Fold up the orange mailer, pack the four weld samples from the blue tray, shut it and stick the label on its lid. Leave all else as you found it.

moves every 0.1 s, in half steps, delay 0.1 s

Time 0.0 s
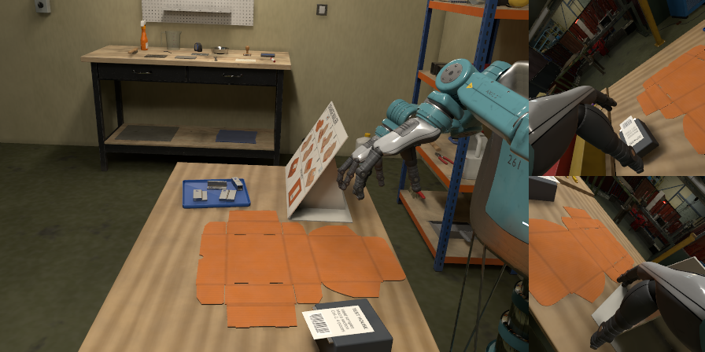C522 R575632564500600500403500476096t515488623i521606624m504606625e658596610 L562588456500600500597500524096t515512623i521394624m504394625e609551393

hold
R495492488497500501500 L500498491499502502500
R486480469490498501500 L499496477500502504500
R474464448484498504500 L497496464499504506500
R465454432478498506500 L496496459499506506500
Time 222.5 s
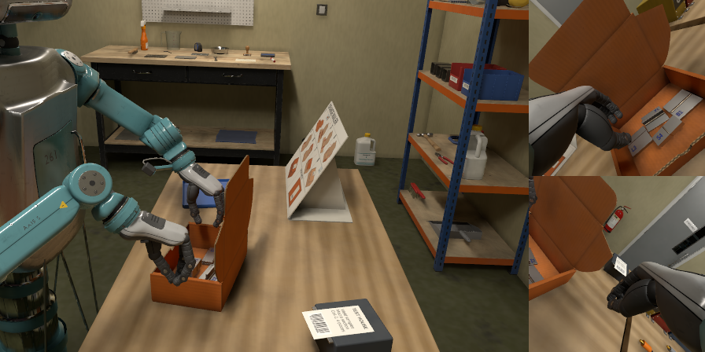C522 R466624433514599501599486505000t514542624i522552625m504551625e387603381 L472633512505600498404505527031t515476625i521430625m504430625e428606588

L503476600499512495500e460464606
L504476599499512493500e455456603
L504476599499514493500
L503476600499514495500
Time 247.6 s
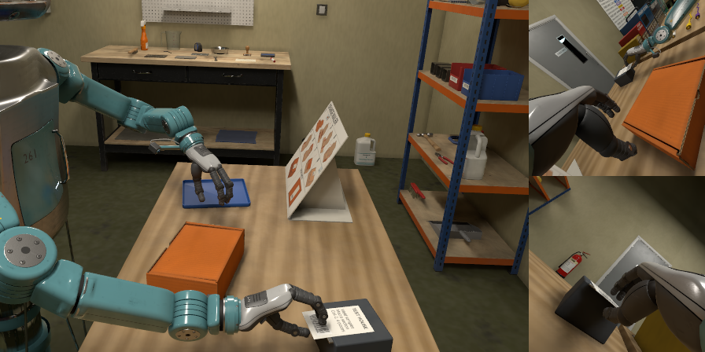C522 R529645429579561507561421506026t515527624i521567625m504568625e414603410 L473629526518597484427524564065t515493624i522414626m504414625e407600609

hold
R502500501
hold
R500500500
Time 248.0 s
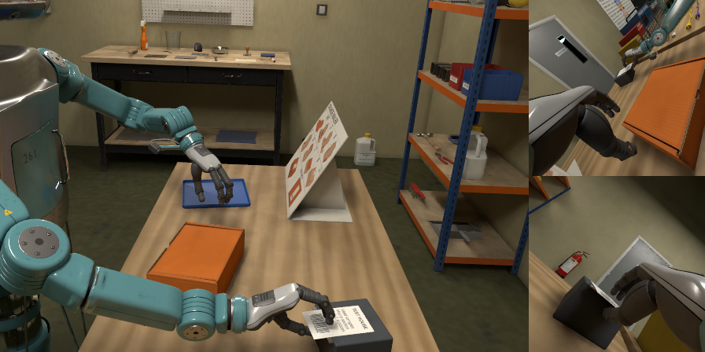C522 R531644429578562507561421506026t515527624i521567625m504568625e415603412 L473629526518597484427524564065t515493624i522414626m504414625e407600609

Rt500506500i500497500m500496500
R498500499
R496498500i500496500m500495500
Rt500505500i500496500m500495500
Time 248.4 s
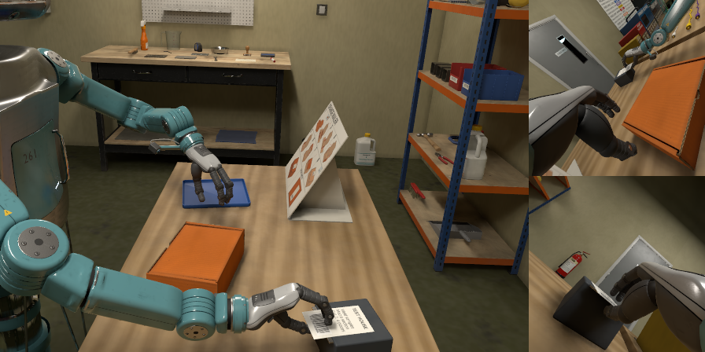C522 R530644429578562507561421506017t515532625i521564625m504564625e415603411 L473629526518597484427524564065t515493624i522414626m504414625e407600609

R497498498t500505500m500495500
R496500500i500496500m500495500
R496500500t500505500i500496500m500495500
R496498500t500505500i500496500m500495500
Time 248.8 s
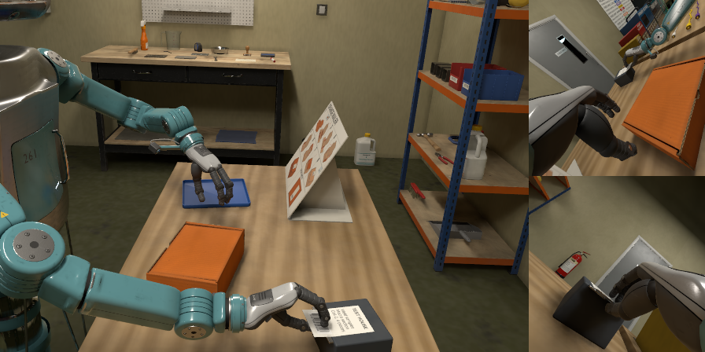C522 R530644429578562507561421506007t516537625i521560625m504557625e414604410 L473629526518597484427524564065t515493624i522414626m504414625e407600609

R496498500t500505500i500496500m500495500
R494500499t500505500i500496500m500499500
R496500500t500501499i500496500m500500499
hold
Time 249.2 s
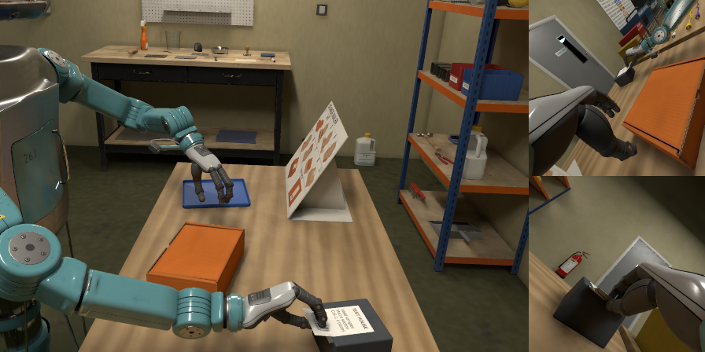C522 R529644429579562507561421506001t516541625i521556626m504557626e413604409 L473629526518597484427524564065t515493624i522414626m504414625e407600609

Rt501511496i499494497m500493497
Rt502522491i499488494m501490496
Rt503530486i499482491m501488495
Rt503527487m501487494
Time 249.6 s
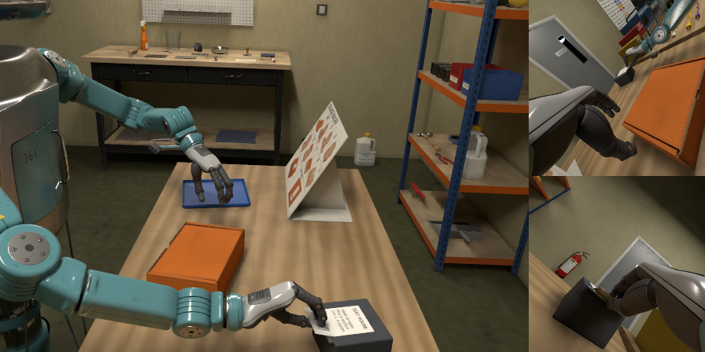C522 R529643429579561507561421506000t516544624i524555625m504556626e413604409 L473629526518597484427524564065t515493624i522414626m504414625e407600609

R497502501
Ri491485493
R496502502t502527486 Lt500497500i500502500m500503500
R497492501 L503500495500502500500t500495500i500504500m500505500
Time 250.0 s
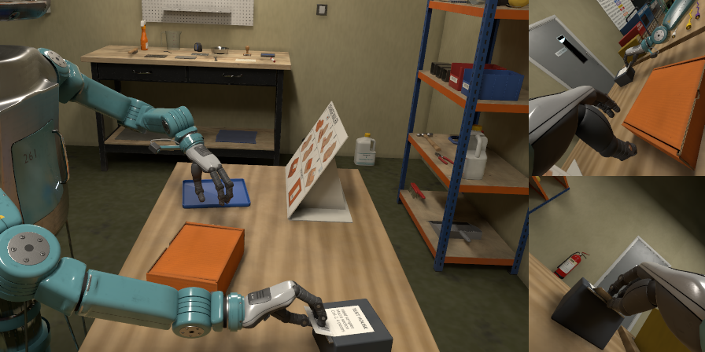C522 R529643429579561507561421505000t515544624i522554624m504555626e413604408 L473629526518597484427524564064t515493624i522414626m504414625e407600609

R497480498t505526486 L506500490t500495500i500504500
R499468497 L507500488500504500500t500495500i500505500m500505500
R504458500 L508500491502506501500t500496500i500505500m500505500
R513452505 L509502489t500496500i500505500m500505500
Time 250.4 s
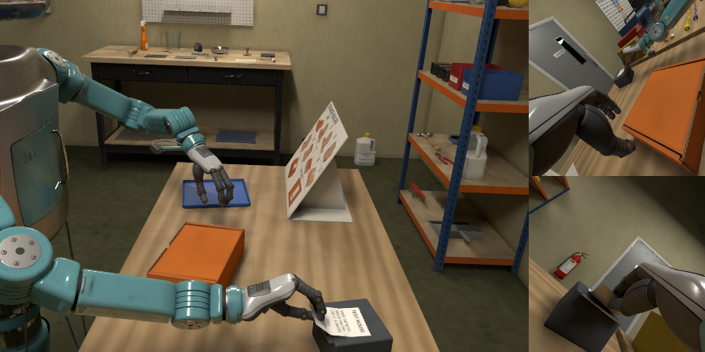C522 R529637429578562507561421506000t514545623i520554624m504554625e411603405 L474629524517597484429523566052t516487624i522420626m504421625e409600607

R520446505 L509502489500504500500t499496500i500505500m500505500
R529442505 L509500489500504500500t499496500i500506500m500505500
R537438507 L509500489500504500500t500496500i500506500m500505500
R544440511 L509502489500506500500t500496500i500506500m500505500
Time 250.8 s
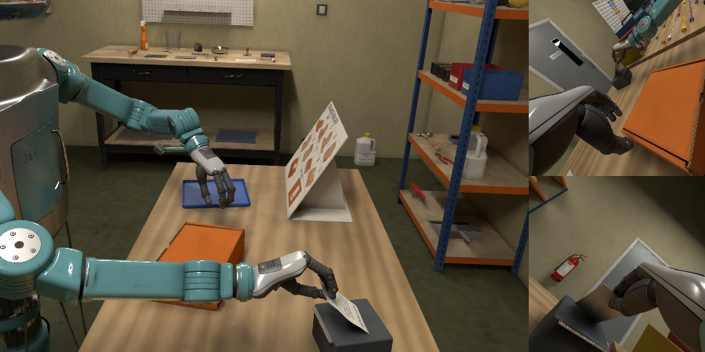C522 R535625430578562507561421506000t514545623i520554624m504554625e415599406 L476629522516597484431523568041t515483624i521427626m504427625e411600605

R546442512 L509502489t500496500i500506500m500505500
R537444512 L508500491500504500500t500496500i500506500m500505500
R521446516 L508500491502504501500t500496500i500506500m500505500
R488456530e505458471 L509500489502504501500t500496500i500506500m500505500
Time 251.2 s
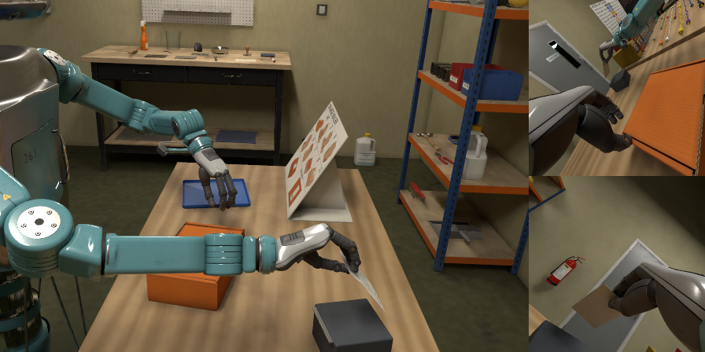C522 R543613433578562507561421506000t514545623i520554624m504554625e421591409 L478630519515597483433523571029t515478624i521434626m504433625e413600603

R457472547t506525488i500483492 L507502488500506500500t500495500i500506500m500505500
R437488554501504503500 L509500489t500495500i500506500m500505500
R431492557501506505500 L509500489500504500500t500495500i500506500m500505500
R422498557501510507500 L509500489500504500500t500495500i500506500m500505500
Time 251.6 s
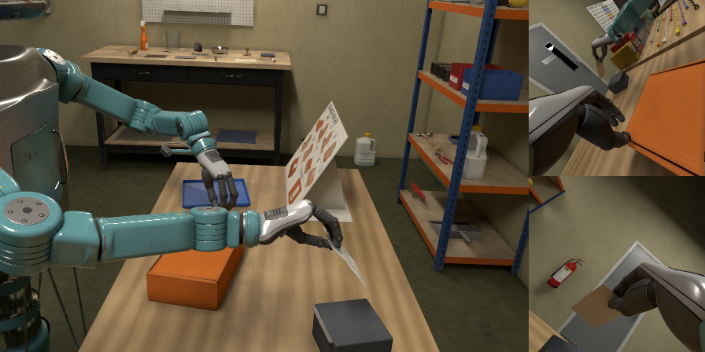C522 R531609444578563506563422504000t515544623i520554624m504554625e418587400 L480630517515597483435522573017t515473624i521441626m504439625e415599600

R412506558501514510500e488498484 L509502489500504500500t500495500i500507500m500505500
R407510558500516512500e494504494 L509502489500504500500t500495500i500507499m500505500
R409508559501518510500e499512506 L509500489502506501500t500495500m500505500
R409508559503518511500e504520518 L509500489t500495500m500505500
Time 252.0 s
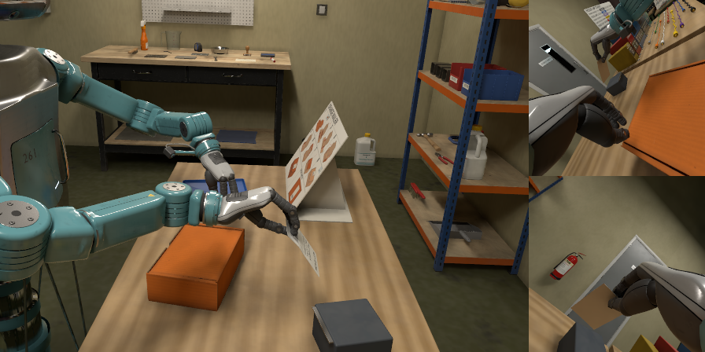C522 R512610456573568497568427496000t515544623i520554624m504554625e416588399 L481630514514598483438522575004t516467625i522449625m504445625e417599598

R408508560503518511500e509522528 L508500491500504500500t500495500m500504500
R409508559502518513500 L506502490500504500500t500495500m500503500
R408508560502518513500 L509502489500506500500t500494500
R409506559501518510500 L509500489t500494500
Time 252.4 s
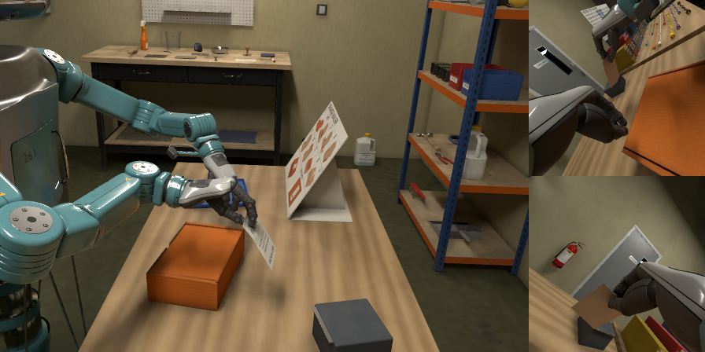C522 R492612468566574490573433486000t515544623i520554624m504554625e418593406 L483630512513598483441521578000t515461625i522450625m504449625e419598595

R409506559501518510500e519532568 L509500489500504500500t500492498i499504499m500502499
R411506560501518510500e518530577 L509500489500504500500t501483493i498511496m501505497
R413506561501518510500e502550589 L509502489500504500500t501492497i499507498m500503499
R425508554502516508500e459596596 L508502491500504500500t501498499i500503499m500499500
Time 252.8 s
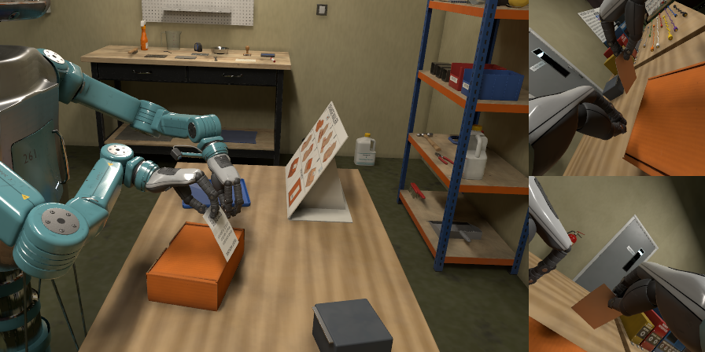C522 R472614480559579482576439477000t515544623i520554624m504554625e421601421 L485630510512598482443521579000t515457624i521449626m504451625e421598593

R439508543503514506500e425616595 L507502492503504499500t501499499i500502499m500499500
R453514533501512505500e419596585 L505500491502504501500t500499499i500501499
R478524527501508503500e438560561 L508500491500504500500t501497499m500501500
R500528521e460534535 L508500491500504500500t501495499i500500499m500501500
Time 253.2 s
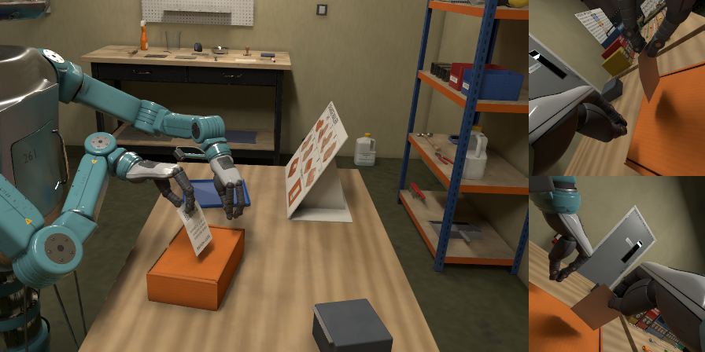C522 R462618487553582479577443471000t515544623i520554624m504554625e407620438 L486631508511598483445521581000t514461624i521452625m504450625e422597590

R506518510e480514514
Lt501496498i500499500
Lt501496498
hold
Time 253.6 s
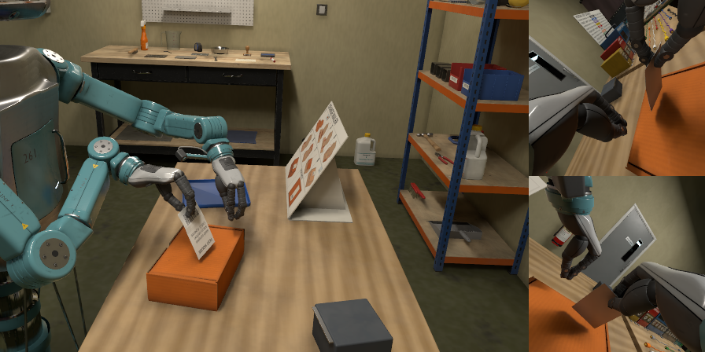C522 R463620489553582479576443470000t515544623i520554624m504554625e404622440 L487631507511598483446521582000t514461624i521452625m504451625e423597589

hold
R500520500500492500500 L495504488
R498538499500486500500 L491510476
R497544498500486500500 L486514464
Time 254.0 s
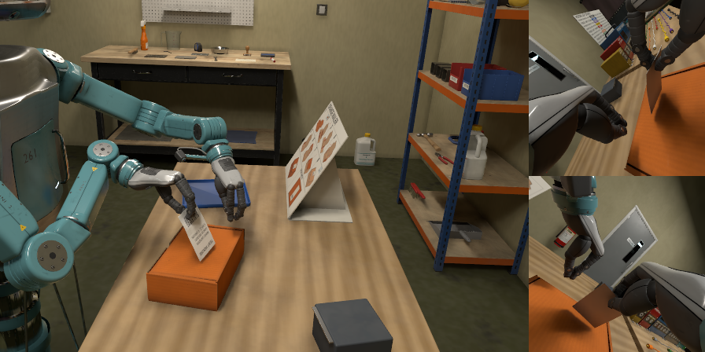C522 R463623489555582482578442474000t515544624i520554624m504554625e402623437 L486632505511598483446521582000t514461624i521452625m504451625e423598588

R496542500500492500500i500482491m500491495 L483514461i501498500
R496538502500496500500m500492497 L483516458
R495534501m500493497 L483516458500498500500
R492532502 L484516459
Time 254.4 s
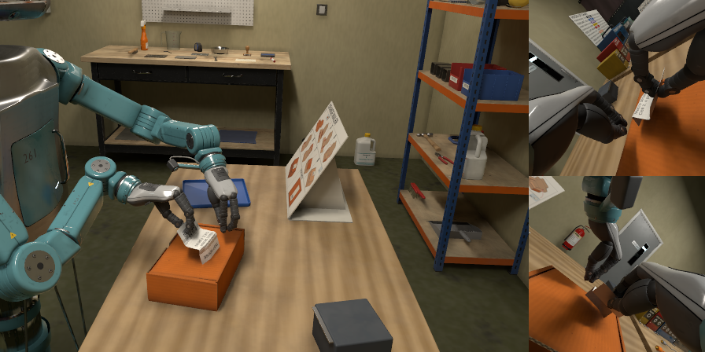C522 R462632489555582484579442478000t516543624i520553624m503552625e398625433 L482635496511598483446520581000t514461624i522452625m504451625e423601583

R490530501e491504495 L488514461
R489528503i500483492 L489516466
R490528501 L489514471
R490526501 L492512474t501496499i500499500m500502500
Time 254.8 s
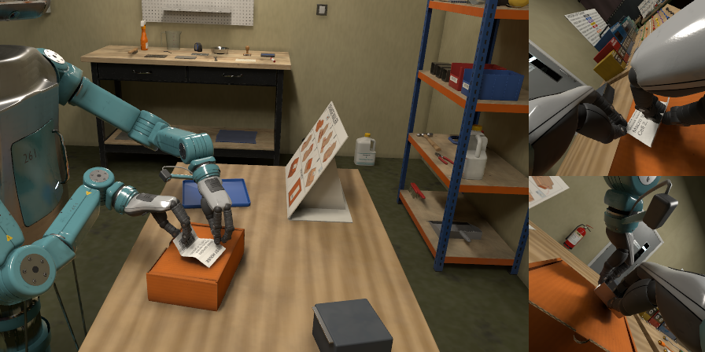C522 R460638489555582484579443477000t516543624i518554624m503551624e396627433 L480638489511598483445520581000t514461624i522452625m504451625e423603577

R492522502t504527487i501482491m501496498 L495508481
R496514502 L495506488m500502500
R499506502
Rt500526487i497482491 L499500497t503486495i500503498m500502498
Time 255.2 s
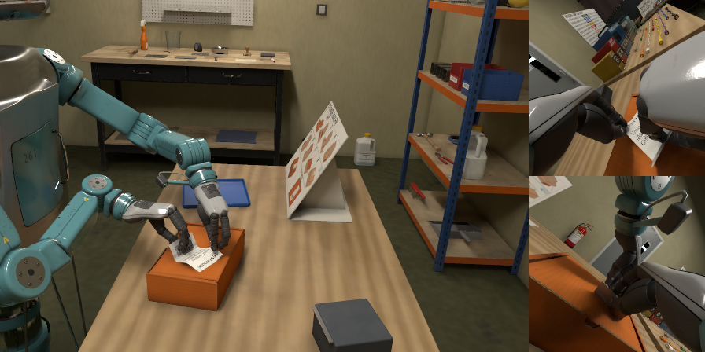C522 R459641490555582484579442477000t519544624i524554625m504550624e394627433 L479639486511598483445520581000t513462624i521453624m504452625e423604575

Lt504477490i499510495m500505496
Lt505471486i499513492m501507495
Lt503478490i499506495m501504497
L503500499t502487494i499501498m500501499
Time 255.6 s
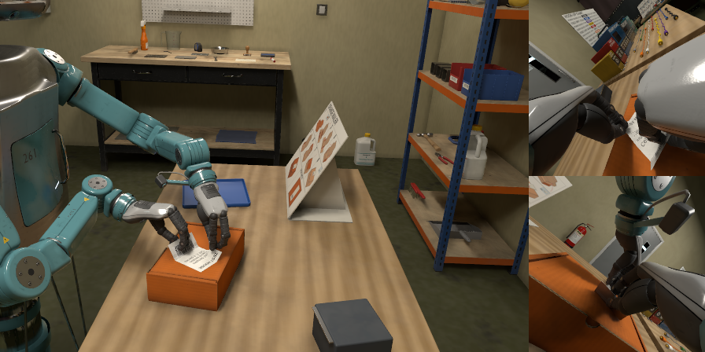C522 R459641490555582484579442477000t519544624i523555625m504551624e394627433 L479639486511598483445520581000t513459623i521454624m505452624e423604575

R500494500500496500500 Lt502496498i501497500m499499500
R503486499500490500500 Lt501500500i499495502m499499501
R503482499502482501500 Lt501500500
R502484497502474501500t498526487m500498499 Lt501500500
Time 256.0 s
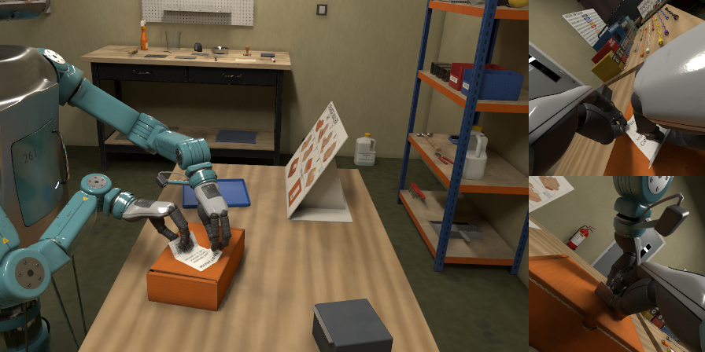C522 R459639490556582487580443482000t519544624i523555625m504550624e395627430 L479639486511598483445520581000t512459623i522449625m504450625e423604575

R502488497500468500500 Lt502495498i500503499m500501499
R500494496500466500500e507478435 Lt503484493i498511495m500505497
R500502496500468500500 Lt505475488i497517492m501509495
R498508496500470500500i496479490 Lt505476488
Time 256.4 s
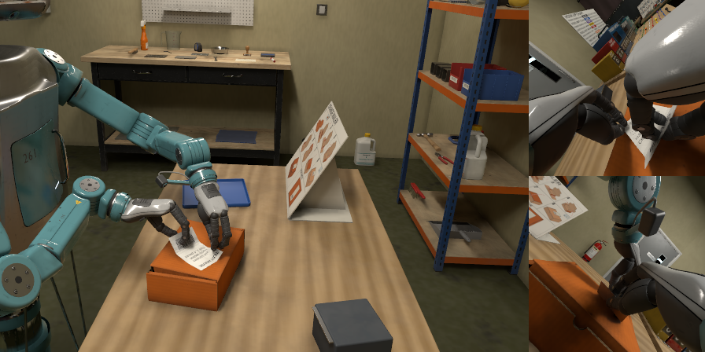C522 R459638489557582500582443501000t519544624i523556625m504549623e396623418 L479639486511598483445520581000t512457621i521454623m503451624e423604575

R498510496500478500500t497526487m500500501 Lt504483492i499509496m501505497
R498510499500486500500 Lt503492497i501503499m500503499
R498510499 Lt502500500i501497501m499500500
Rt496525487i497479490m501495496 Lt501504501i499494502m500499501
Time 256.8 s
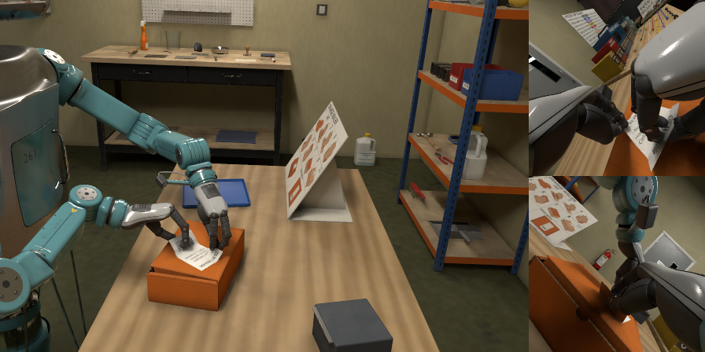C522 R459639489557582506581442509000t519544624i523556625m504549624e395621412 L479639486511598483445520581000t512456621i523453624m503450625e423604575

hold
Ri498478489 Lt503493497i499504498m501503498
Lt504482491i499513494m501507496
Lt504477488i498516492m501509495
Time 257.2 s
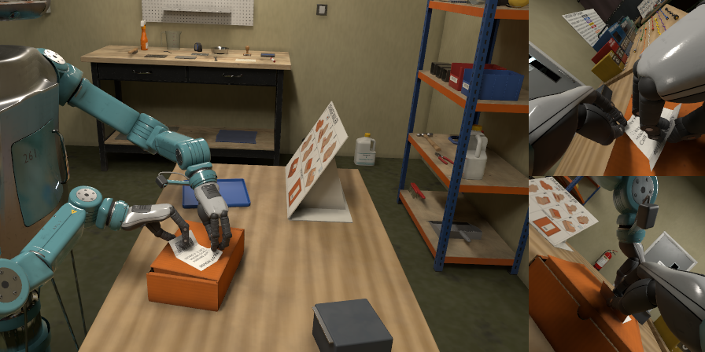C522 R459640489557582506581442510000t518545624i519556625m505549623e395621412 L479639486511598483445520581000t513456621i524454623m504450625e423604575

Rt496524488i500477489 Lt503481491i497509496m500507497
L502500501t502491496i498501500m500504498
R499504502500510500500 L502496522t503491497i500502499m501504498
R501506503500522500500t495524488i499478489 L499492543t504482491i496507496m502508496e494492543
